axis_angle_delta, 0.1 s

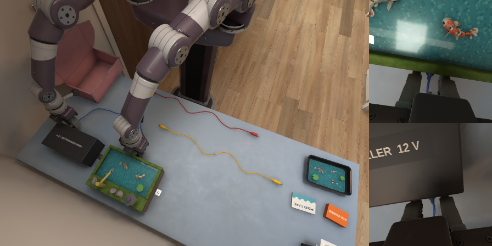R 587 -312 55, 9 0 -100, 1 -100 0, 30. L 584 18 56, 9 -1 -100, 0 -100 1, 29. Base. Camera 712 283 827, -38 -17 -91, -40 92 0

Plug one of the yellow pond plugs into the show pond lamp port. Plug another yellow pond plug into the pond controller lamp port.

right position: -1.4 0.8 2.3; rotation: 0.01 0.08 -1.00 4.1
left position: -1.5 1.7 2.4; rotation: 0.05 -0.11 0.99 3.8
base: 0.0 0.0 0.0
